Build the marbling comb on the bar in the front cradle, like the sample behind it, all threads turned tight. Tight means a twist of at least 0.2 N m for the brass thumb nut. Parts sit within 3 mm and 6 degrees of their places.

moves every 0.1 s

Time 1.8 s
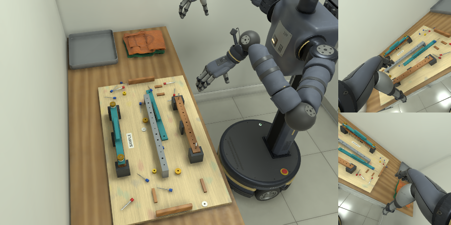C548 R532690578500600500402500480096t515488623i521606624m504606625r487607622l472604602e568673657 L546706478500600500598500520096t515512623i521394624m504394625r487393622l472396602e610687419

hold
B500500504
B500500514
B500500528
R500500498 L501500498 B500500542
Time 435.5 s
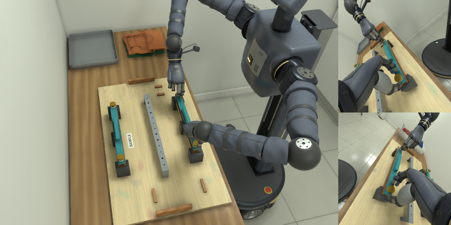C548 R515750513500600500513500401035t515522625i524572625m506572625r490540566l478539560e522666606 L532751441500600500518500402035t515479624i524428626m506428625r490460566l478461560e598681378

R500501500500479500500 L500500500500479500500
R500500500500469500500 L500500499499469500500e520495496
R500500500500464500500 L500500499500464500500
R500500499500464500500e488513480 L500499500500465500500
R500500499500466500500 L501500500500466500500
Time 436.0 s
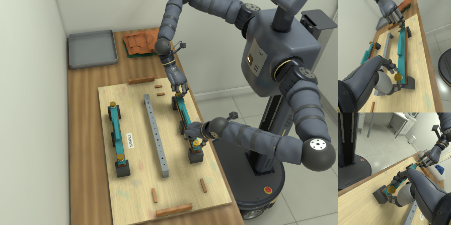C548 R515751513500600500567500425035t515522625i524572625m506572625r490540566l478539560e517677602 L532751440500600499570499429035t515479624i524428626m506428625r490460566l478461560e608679377

R499499499500467501500 L500500501500467500500
R500500500500467501500 L500500501501467500500
R500501500500466500500e490504472 L500500500500465500500
R500501500500465500500 L499499499500464500500
R499500500500462500500e491501465 L498499500500461501500
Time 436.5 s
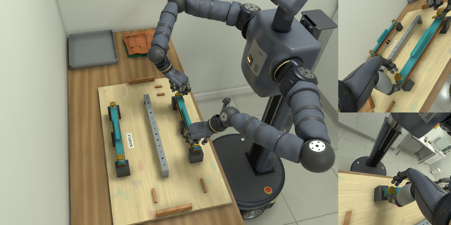C548 R515750513500600499598500480035t515522625i524572625m506572625r490540566l478539560e512681588 L532751440501600500599499484035t515479624i524428626m506428625r490460566l478461560e608681377

R499500500501456501500 L498500500500455501500
R500500500501451501500e494498459 L499500500500450501500e449498514
R500500499500447500500 L499500500500447500500
R500500499500446500500e498496462 L499500500500446500500
R500501500501453500500 L499500501500452499500
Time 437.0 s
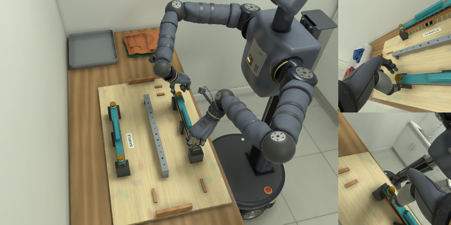C548 R515750513500600499575500567035t515522625i524572625m506572625r490540566l478539560e510680568 L531751440499600501572500570035t515479624i524428626m506428625r490460566l478461560e582681384

R500502500501464501500e501493480 L500501501499463499500
R500504500500480501500 L501504500499479499500
R500506500 L501507500
R501507500500499500500 L500508500
R500507500 L500507500
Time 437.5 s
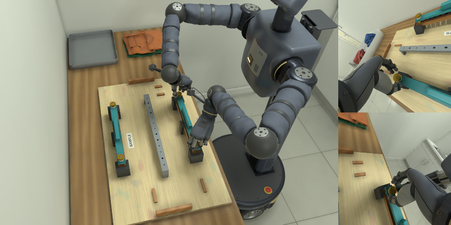C548 R515753513500600500555500584035t515522625i524572625m506572625r490540566l478539560e510680563 L531754440500600500551500586035t515479624i524428626m506428625r490460566l478461560e572684390

R500504500 L500504500500500500500
hold
hold
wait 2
Rt500505500i500497500m500496500 Lt500497500i500505500m500504500
Rt500506500i500496500m500495500 Lt500496500m500505500
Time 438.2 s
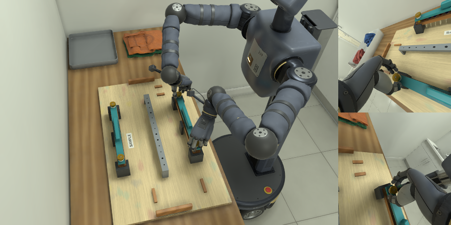C548 R515754513500600500555500583034t515523625i524572625m506571625r490540566l478539560e510681562 L531754440500600500551500586034t515478624i524429626m506429625r490460566l478461560e572685390

Rt500506500i500496500m500495500 Li500506500m500505500
Rt500505500i500496500m500495500 Lt500497500i500506500m500505500
Rt500501500i500496500m500495500 Lt500497500i500506500m500505500
Ri500496500m500495500 Lt500497500i500506500m500505500
Ri500496500m500500499 Lt500496500m500505500
Ri500496500m500500499 Lt500497499i500503499m500502499
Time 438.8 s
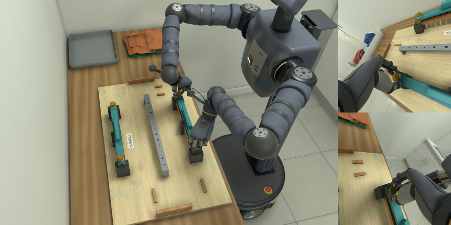C548 R515754513500600500555500583022t515527625i524564625m506565626r490540566l478539560e510680562 L531754440500600500551500586021t515473624i524438626m506437626r490460566l478461560e572685390

Ri500496500 Lt501491498i499505498m500504498r500500498l501499498
Ri500495500 Lt501484496i498508497m500507496r500500497
Rt500506499i500499500m500498500 Lt501484495i498508497l501499497
Rt501512497i499497499m500496499r500500498l501500498 Lt501483495i499510497m500509496r500500497
Rt501517495i499495497m500493497r500500497 Li499510497r500500497l501500498
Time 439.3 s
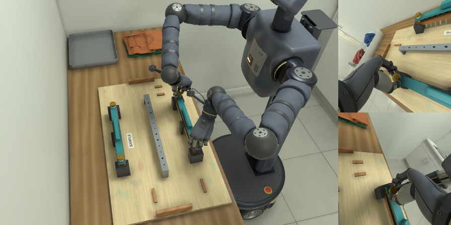C548 R515754513500600500555500583020t515528625i524561626m506565625r490540566l478539559e510680562 L531754440500600500551500586018t515472624i524439625m506438625r490460563l479460557e572685390

Rt501514496i499495498m500494498r500500497l501501497 Ll500500498
Rt501512497r500500497 Li498509497m499509497r500500497l500500498
Rr500500497l501500498
R500500500500502500500r500500497l500500498 L500500500500502500500r500499497l500499498
R500500500500512500500r500500497l500500498 L500500500500510500500e508494494
R501500501500524500500 L500500500500521500500
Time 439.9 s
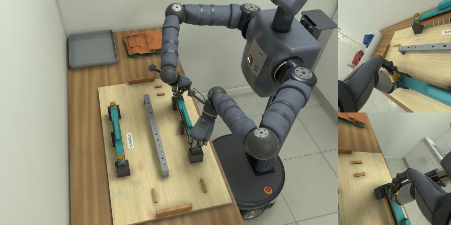C548 R515754513500600500558500582019t515529624i524561625m506565625r490540561l479540555e510681563 L531754440500600500554500584018t515472624i524440625m506438625r490459558l478460553e573684389

R500500501500536500500r500501497l500501498e499505518 L500500500500532500500m500508497r500499498l500499498
R500500500500544500500t502513496l500501498 L501500500500539500500
R500500500499548500500t502515496i499494498m500493497r500501498l500501498e502501533 L501500500500542500500
R501500501499548500500t502516495m500492496r500501498l500501498 L501500501500542500500r500499499e548499481
R500500501500548500500t502516495i498493497 L501499501500542500500
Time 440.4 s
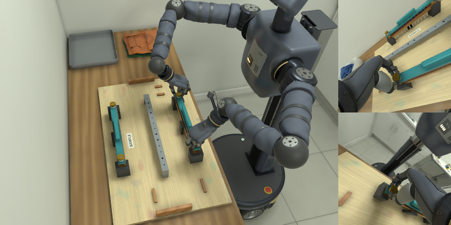C548 R515754513500600500599501513018t515530624i524561625m506565625r490541557l478541552e510682577 L532754440500600500596500528018t516472624i524440625m506438625r490458556l478458551e593682380

R500500501500547499500r499501499 L501500500500542500500
R500500501499540500500m499491497r499502499 L500500500500536500500
R500499500499532500500e509496530 L500500499501529500500
R500499500499527500500 L500500499501524500500
R500499500500524500500 L500500499501521500500
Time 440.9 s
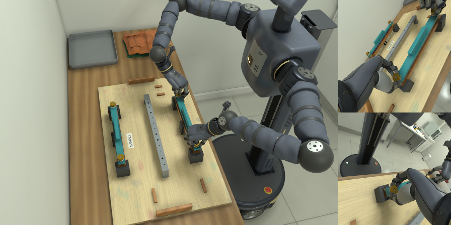C548 R515754513500600500584500446018t514530624i523562625m506565625r490543556l478542551e514682594 L532754441500600500594500467018t517472624i524439625m506439625r490458556l478458551e607681377

R500500500500523500500t503513497i499493499m500492497 L500500500500521500500e505504499
R500500500500522500500t504514496i499492498m500491497 L500499500500519500500
R500499501500514500500t504515496 L500500500500512500500
Rm500490496 Lt498483495r499499500
L500500499500501500500
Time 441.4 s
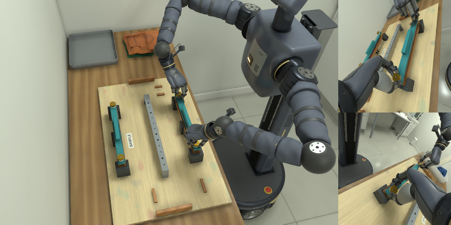C548 R515754513500600500565500424018t514530624i524561625m506566625r490543556l478542551e517681601 L531754441500600500583500444018t517472624i524439626m506439625r490458556l478458551e608682376

R500500500
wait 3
Rt502508498i499496499m500495498 Lt498492498i499505498m500504498
Rt500499500i500499500m500499500 Lt501500500i500501500m500501500
Rt500498500i500502500m500501500 Lt500502500i500499500m500499500
Rt500497500i500503500m500502500 Lt500503500i500497500m500497500
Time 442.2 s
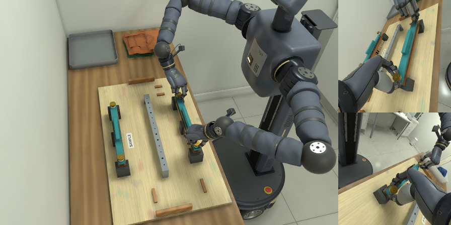C548 R515754513500600500565500424021t513529624i524562626m506567626r490543556l478542551e517681601 L531754440500600500583500444021t518473624i525438626m506437626r489457556l478458551e609682376

Rt500497500i500504500m500504500 Lt499503500i500496500m500496500
Rt501495500i500508500m500505500r500499502l500499501 Lt499505500i500491500m500492500r500501502l500501501
Rm500505500r501496503l501497503 Lt499503500i499493500r500500504l501503503
Rt501497500m500501500r500499505l500499504 Lt498501500r501503505l500501504
Ri500501500m500499500r500499504l500499503 Lr500502506l501501503
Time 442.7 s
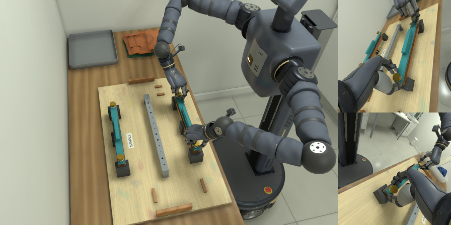C548 R515754513500600500565500424033t514524624i524571625m506573626r490540559l478540553e517681601 L532754440500600500583500444034t516478624i524429626m506429626r490458560l478461554e609682376

Rr500501505l500501504 Lr500501505
Rr500499505l501499504 Lr500500504l500500503
Rr500499504l501499504 Ll500500503
Rr500500502 Li500501499r500500502
Rr500500501 Ll501500502
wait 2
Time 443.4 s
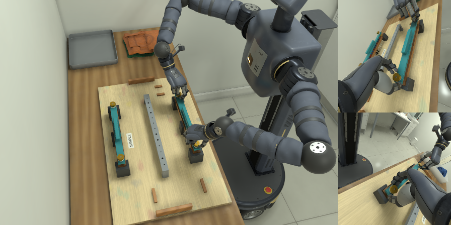C548 R515754513500600500565500424033t514523624i524571625m506571626r490540566l479539559e517681601 L532754440500600500583500444033t515477624i523430625m506429626r490459566l479461559e609682376

R499500500500497500500t501505500i500495500m500495500 L501500501500509500500t500496500i500503500m501506499
R498500499500494500500 L501500501500516500500
Ri500494500m500494500 L500500500500512500500t500496500
Rt500504500i500496500m500495500 Lt500496500i500503500m500505500
Rt500505499i499497499m500497499 Lt500501500
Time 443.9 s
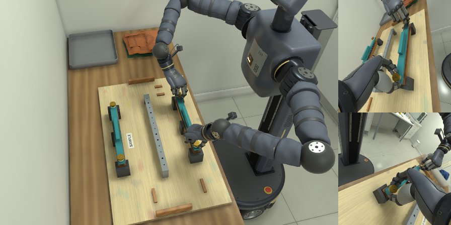C548 R515754512501600500569500428023t515528624i524566626m506566626r490540566l479539559e516682599 L532755440500600500573500432024t515473624i523433625m507435625r490459566l479460559e608682376

Rt501514496i498493498m500493497r500500497l500501498 Li500503500m500504500
Rt501514495i498493497m500493496l501500497 Li500503501m500499500
Rr500500497l501501497 Li500503501
Rt501513496i499492498m500492497r500500497l501501498 Li500504500
Rt502516494i499490497m500491496r500500497l501500498 L500500500500502500500i500506500
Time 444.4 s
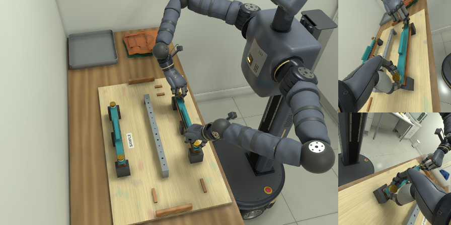C548 R515754513500600500569500428019t515531623i524565625m506565625r490540562l479540556e516682599 L532754441500600500573500432024t515475624i524437626m507435625r490459566l479460559e608682376

Rt502519493i498489497m500489496l500500498 L500500500500509500500t500494499i500504499m500503499
Rr500500497l500500498 L500500500500516500500t501486497i499507498m499507498r500500497l500500498
Rt502519494i498488497m500488496l500500498 L501500500500520500500t501483496i498508497m499508497
Rr500501497l500501498 L500500500500520500500t501485496i498509497r500500497l501500497
Rt502517495i498489497m500490496l500501498 L500500500500520500500t501483495i498511496m500506497r500500497
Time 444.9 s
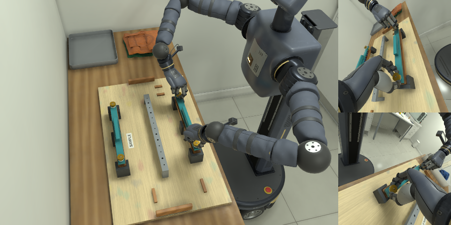C548 R515754513500600500569500428018t515531623i524564625m506565625r490540558l479540553e516682599 L532754441500600500552500415019t516472624i523437626m506439624r490459563l479460557e605682377

Rt502515496i498492498m499492497 L500500500500521500500t500481494i499513495m500507497r500500497l501499498
Rt502512497i499493498m499493498r499501499l500501499 L500500500500521500500r500500497l500500498
Rt501510497i499494498m500494498l500501499 L500500500500519500500r500500497l500500498
Rt501508497i499495498m500495498r500501499 L500500500500512500500l500500498
Rt501506498m500496498r500502499 L501499500500505500500t500478493i497514495m500508497r500499497l500499498
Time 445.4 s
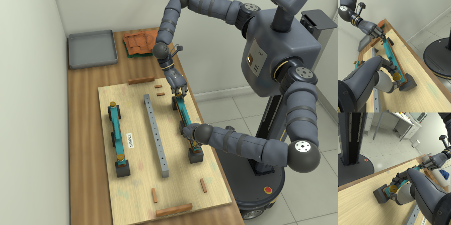C548 R515754513500600500569500428019t515531624i524564625m506565626r490542556l478542551e516682599 L532755441500600500522500402018t516471624i524438625m506439624r490460559l479460553e599684378

Ri499496499 Lt501475491i497515494m500509496l500499498
Rt501509498i499494499m500494498 Lt501473489i497517493m500511495r500499498
Rt501514496i498492498m500492497 L500500499t501479493i498513496m499508497
Ri498491497 Lt500493498i499504499m500503499r500500501
Ri498491497m500491497 Lt500501500i500499500m500499500l500500501
Rt502512497 Lt500503500i500498500m500498500
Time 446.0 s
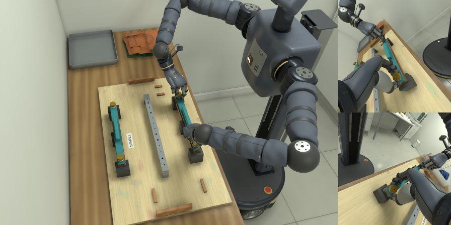C548 R515754513500600500569500428018t515531623i524564625m506565625r490543556l478542551e516682599 L532754440500600500521500402019t516471624i524437626m506438625r490459558l478459552e599684378

Ri499492498m500492497 Lt500504500i500497500m500497500
Lt500504500i500497500m500496500
Rt501511497i499493498m500493498 Lt500504500i500494499m500493500r500501503l500500502
Rt501510497 Lt499502500r500501504l500500503
Rt501509497i498494498m500494498 Li500497500r500500504l501502505
